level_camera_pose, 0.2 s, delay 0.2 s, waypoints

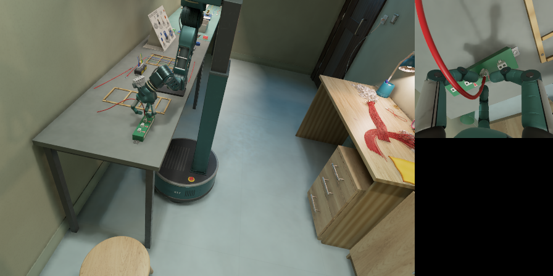R -198 745 1055, -9 100 2, 92 8 38, 23, tips 0 -20 136, 17 10 136, -17 10 137. Base. Camera 1620, 10 62 78, 99 -16 0
R450686514491600502592508538023t500500500i500500500m500500500 B500500500

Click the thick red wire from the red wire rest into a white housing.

R451686514491600502592508538009t500507500i495497500m507496500
